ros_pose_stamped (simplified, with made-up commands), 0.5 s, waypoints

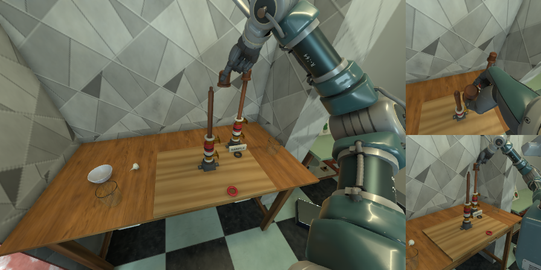R 548 -317 504, 37 33 -87, 67 -74 0, 21, tips 14 20 124, 15 68 125, 7 45 63, -10 42 56, -22 41 52. Base. Head -25 35. Camera 133 -42 608, 74 -34 -58, -42 -91 0
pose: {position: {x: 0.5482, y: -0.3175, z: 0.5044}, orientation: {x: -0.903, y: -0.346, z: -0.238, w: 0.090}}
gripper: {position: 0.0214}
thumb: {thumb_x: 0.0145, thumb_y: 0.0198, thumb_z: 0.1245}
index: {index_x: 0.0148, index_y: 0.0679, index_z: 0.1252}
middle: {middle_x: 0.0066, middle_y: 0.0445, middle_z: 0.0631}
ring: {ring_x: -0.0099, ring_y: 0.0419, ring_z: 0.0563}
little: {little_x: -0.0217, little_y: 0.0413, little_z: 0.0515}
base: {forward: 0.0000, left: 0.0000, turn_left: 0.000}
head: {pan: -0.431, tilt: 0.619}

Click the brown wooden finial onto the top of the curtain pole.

pose: {position: {x: 0.5518, y: -0.3162, z: 0.5069}, orientation: {x: -0.904, y: -0.343, z: -0.239, w: 0.088}}
gripper: {position: 0.0061}
thumb: {thumb_x: 0.0163, thumb_y: 0.0369, thumb_z: 0.1213}
index: {index_x: 0.0173, index_y: 0.0514, index_z: 0.1204}
middle: {middle_x: 0.0066, middle_y: 0.0445, middle_z: 0.0630}
ring: {ring_x: -0.0100, ring_y: 0.0421, ring_z: 0.0559}
little: {little_x: -0.0214, little_y: 0.0413, little_z: 0.0516}
base: {forward: 0.0000, left: -0.0001, turn_left: 0.000}
